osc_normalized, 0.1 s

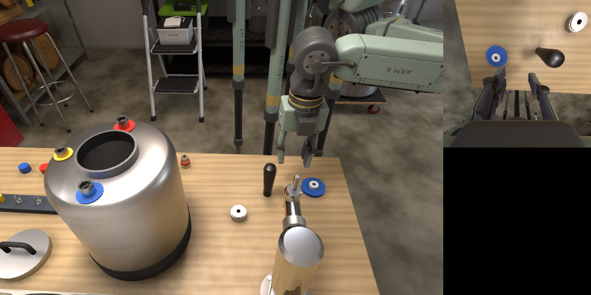R 409 -303 89, 0 -1 -100, -47 -88 1, 44. Base. Camera 744 -640 553, -66 31 -69, 46 89 -4

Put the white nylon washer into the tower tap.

[0.086, 0.060, -0.011, 0.000, 0.000, 0.000, 0.26, 0.000, 0.000, 0.000]
